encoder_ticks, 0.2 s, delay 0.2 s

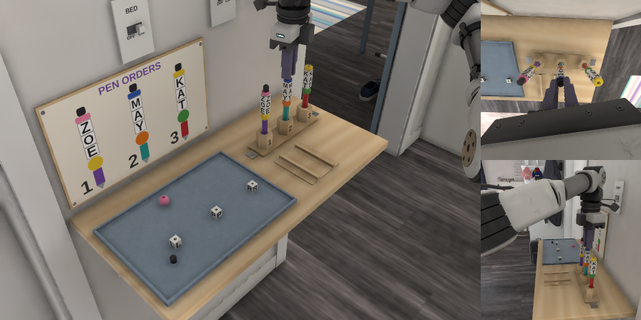R joints 60 105 -75 105 -71 100 -145, 699 -37 173, 0 0 -100, 24 -97 0, 12. Torso joints 558. Camera 170 684 670, 52 -56 -65, -73 -68 -1
2729,3246,1197,3241,1242,3188,397,12,558

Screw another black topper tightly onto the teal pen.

2733,3259,1184,3243,1251,3172,530,8,558
